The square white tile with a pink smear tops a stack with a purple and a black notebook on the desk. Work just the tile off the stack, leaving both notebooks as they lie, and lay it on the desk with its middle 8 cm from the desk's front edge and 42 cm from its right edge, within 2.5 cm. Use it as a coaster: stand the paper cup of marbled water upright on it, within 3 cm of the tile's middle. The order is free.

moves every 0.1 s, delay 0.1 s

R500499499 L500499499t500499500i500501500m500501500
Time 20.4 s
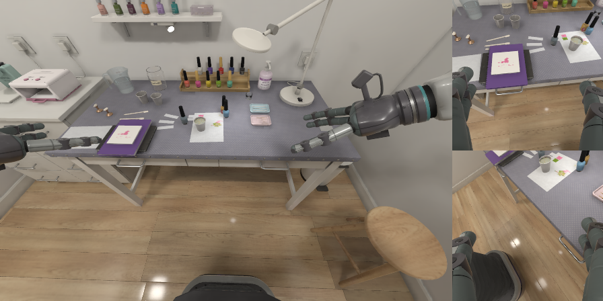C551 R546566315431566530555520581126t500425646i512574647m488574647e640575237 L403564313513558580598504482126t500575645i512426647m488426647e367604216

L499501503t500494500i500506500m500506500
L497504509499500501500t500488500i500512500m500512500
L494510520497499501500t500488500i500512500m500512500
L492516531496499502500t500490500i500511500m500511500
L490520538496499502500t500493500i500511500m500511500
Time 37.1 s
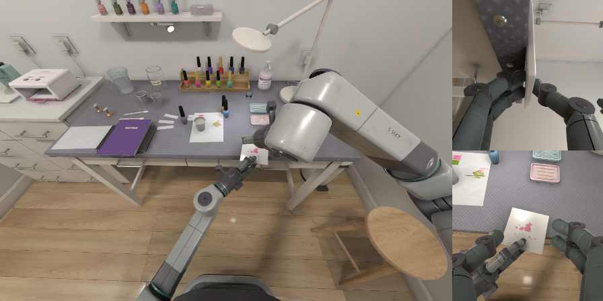C551 R527588331502574567599491508060t500461646i512538646m488538646e612576275 L524623334573497569498400498001t500510644i512492646m488492646e436636212

Li500499500m500499500
Lt500501500i500498500m500499500
Lt500501499i500498499m500498499
Lt500502499i500498499m500498499
Lt500509500i500490500m500490500
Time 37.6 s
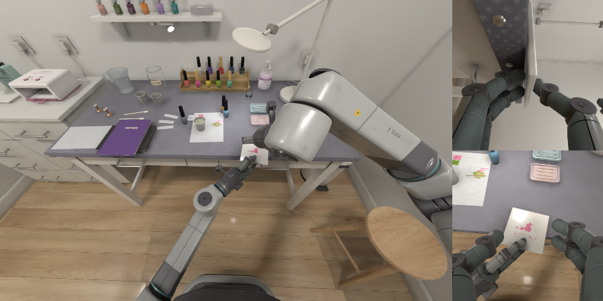C551 R526588331502574567599491508060t500461646i512538646m488538646e612576275 L524623334573497569498400498006t500512645i512489647m488489646e436636212

Lt500509501i500487500m500487500
Lt500507501i500490500m500490500
Li500496500m500496500
Lt500502500
hold
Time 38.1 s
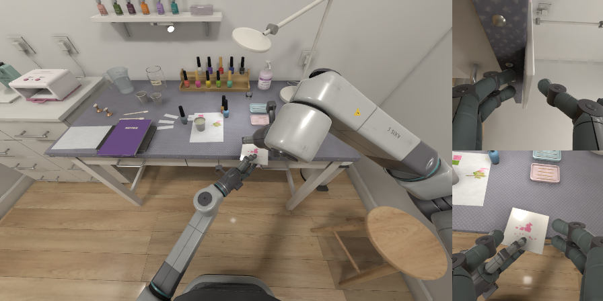C551 R526588331502574567599491508060t500461646i512538646m488538646e612576275 L524623334573497569497400498028t500522645i512477646m488478646e436636212

L496499495t500501500
L490499489
R498502498500501500500e499498501 L479499483
R497508496500503500500e500493502 L467498476500501500500
R495518492500505499500e500491504 L455496477500502500500
R494528488500507499500e498491505 L449493485501503500500
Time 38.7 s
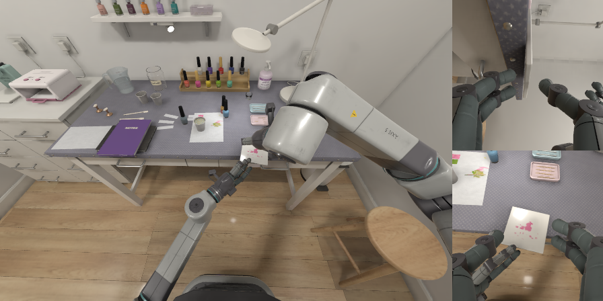C551 R526590331503574567599491506060t500461646i512538646m488538646e612575276 L516624328573497568498400498028t500523645i512477646m488478646e430635204

R492538486500508500500e495491507 L444492492501504500500
R492542485500509500500e492489510 L443490495500505499500
R493541488499507500500e491488510 L444490496500504499500
R496535494499504500500e494496505 L445490497500504500500
R500529498500502500500 L444491496501504500500
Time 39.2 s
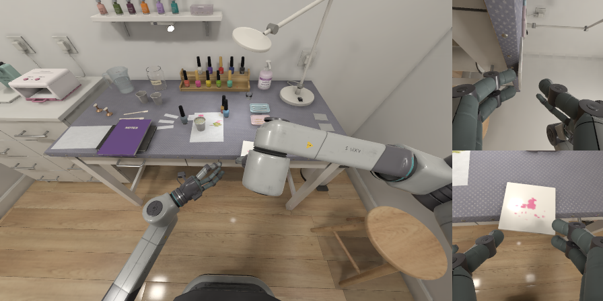C551 R523609325512574566599490492060t500461646i512538646m488538646e610569280 L488620323577497563497400498028t500523645i512477646m488478646e412631197

R500523499 L445490496501505500500
R500513500 L447491496500504500500
R500505500 L448490497500504500500
R501499504500499500500 L455492497500503499500
R503498511500497500500 L466494497500503499500
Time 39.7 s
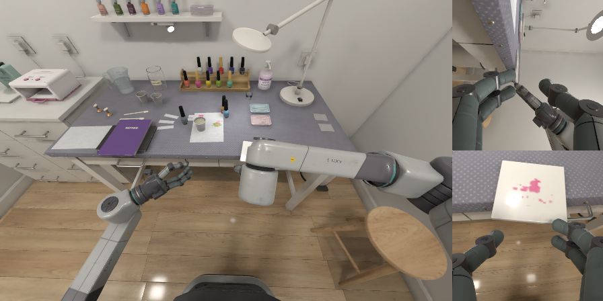C551 R523620325514574566599490491060t500461646i512538646m488538646e609572280 L460616321582497557498400498028t500523645i512477646m488478646e398625195

R505497519500496500500 L481496498
R507496525500494500500 L492497499
R506496526500494500500
R506497527500493501500
R506499526500494501500
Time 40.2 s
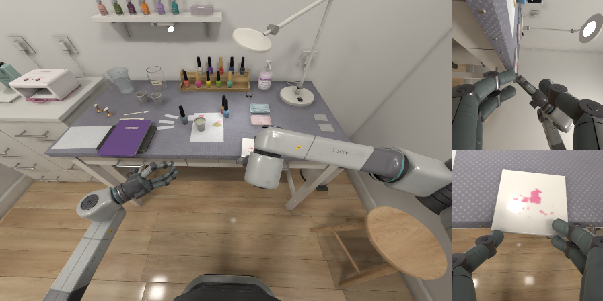C551 R525619335509574566599490498060t500461646i512538646m488538646e612570278 L450614321584496555497400499028t500523645i512477646m488478646e394623195

R506499523500495500500
R504499517500496500500
hold
R501499501
hold
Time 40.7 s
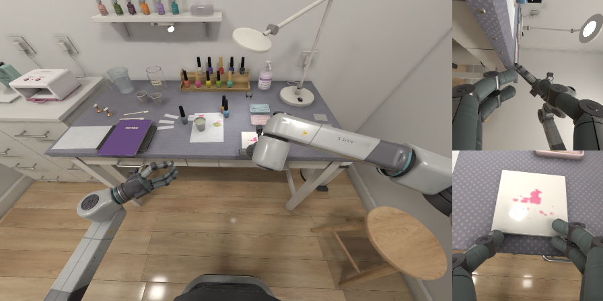C551 R527619345503575566599490507060t500461646i512538646m488538646e615569276 L450614321583496555497400499028t500523645i512477646m488478646e394623195

hold
Rm500501501
hold
L501499499
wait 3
R500490497t500495500i500506500m500508500
R500480494t500489500i500511500m500515500
R498465492501499500500m500511499
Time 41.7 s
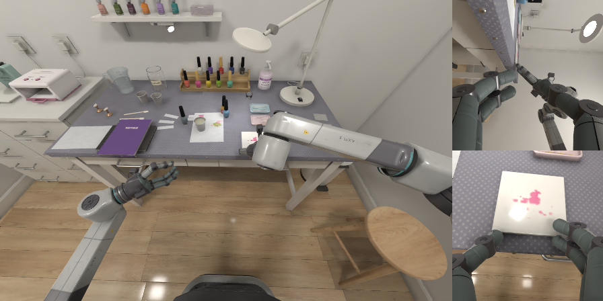C551 R527617344503575566599490506066t500459646i512540647m488541647e615568276 L450615321583496555497400499028t500523645i512477646m488478646e394623195

R494458491500498500500m500505499
R482463499500496501500 L500499499
R471476510500493502500
R461490521500491502500i500501500
R455498526500489503500
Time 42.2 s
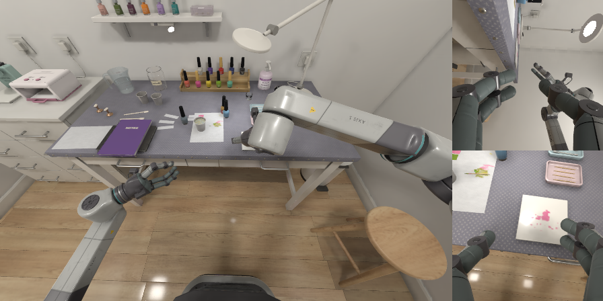C551 R518601345497574567599492514082t500450646i512548646m488549646e612563280 L450615321583496555497400499028t500523645i512477646m488478646e394623195

R451501528501488503500
R452501528501488503500e466503517
R452501527501488503500e465502515
R453501527501488504500
R453501528501488504500 L501498499
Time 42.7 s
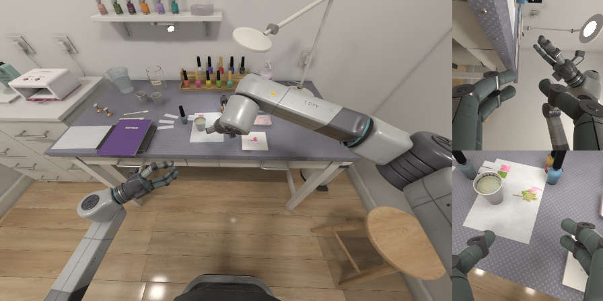C551 R493602360480574564594496534082t500450646i512549647m488549646e595564289 L450615321583496555497400499028t500523645i512477646m488478646e394623194

R456502527501489503500
R466502520501492502500
R477500513501494502500
R490499506
hold
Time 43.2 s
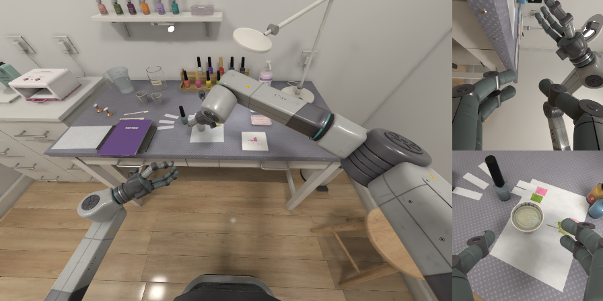C551 R474603371468573561588499548082t500450646i512549646m488549646e578566293 L450615321583496555497400499028t500523645i512477646m488478646e395623194

hold
hold
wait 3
R502498499
hold
hold
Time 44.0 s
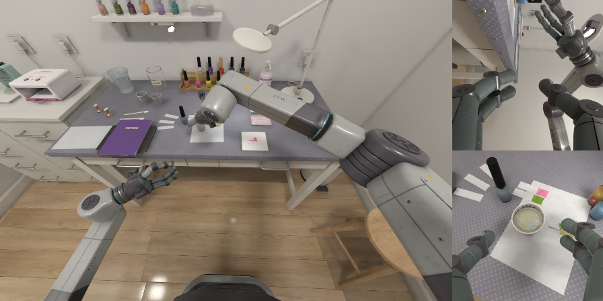C551 R474604371467572561588500548082t500450646i512549646m488549646e578566294 L450615321583496555497400499028t500523645i512477646m488478646e395623195

hold
R499506503t500505500i500495500m500494500
R496514508
R494523513i500495500m500494500
R492525515i500495500m500494500
R494523513500500501500t500501500i500495500m500495500
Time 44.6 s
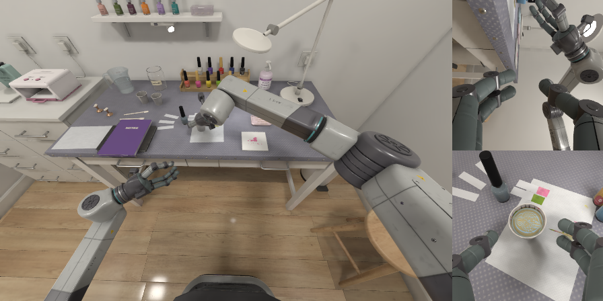C551 R472609375467572561588500548073t500455646i512544646m488544646e574568294 L450615321583496555497400499028t500523645i512477646m488478646e395623195

R495518510t500502500i500495500m500495500
R498508505t500504500i500495500m500495500
R499502501t500505500i500495500m500495500
R501498499t500505500i500495500m500495500
Rt500505500i500495500m500495500
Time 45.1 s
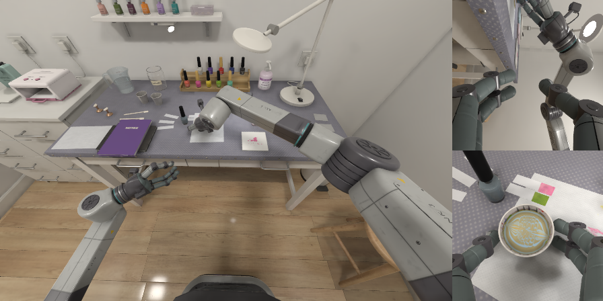C551 R470617380467572561588500548062t500458646i512538647m488537646e570571293 L450615321583496555497400499028t500523645i512477646m488478646e395623194

Rt500505500i500495500m500495500
Rt500505500i500495500m500495500
Rt500505500i500495500m500495500
Rt500505500i500495500m500495500
Rt500505500i500495500m500495500
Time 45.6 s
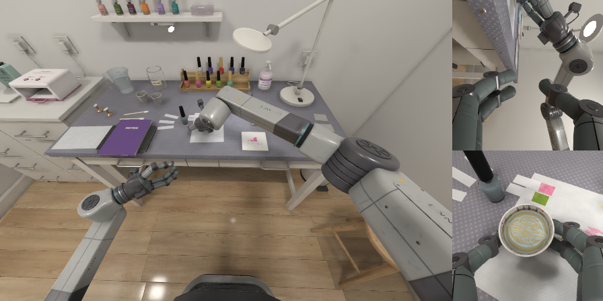C551 R470618380467572561588500548048t500466646i512531647m488530646e570571293 L450615321583496555497400499028t500523645i512477646m488478646e395623194

Rt500505500i500495500m500496500
Rt500502500i500499500m500496500
Rm500501500
Rt500504499i500497499m500498500
Rt500505499i500495499
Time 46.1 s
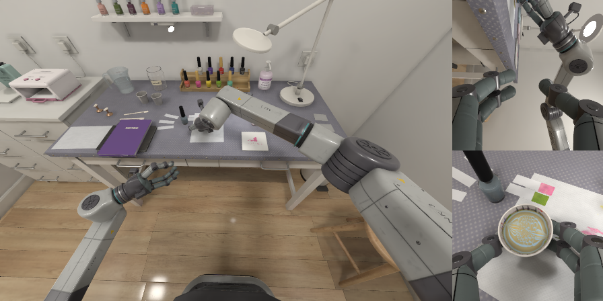C551 R470617380467572561588500548041t500469646i512528647m488526647e570571293 L450615321583496555497400499028t500523645i512477646m488478646e395623194

Rt500505499m500496499
Rt500505499
hold
hold
R501495499
